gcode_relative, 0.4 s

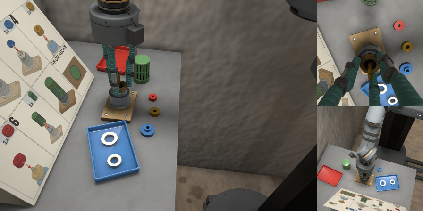R 559 -119 88, 0 0 -100, -89 -45 0, 38. Base. Camera 438 352 485, 2 -71 -70, -99 -9 7

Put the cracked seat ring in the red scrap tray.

G91 G1 X0.2 Y-1.3 Z57.3 A-0.2 B0.2 C-7.9 S28.1
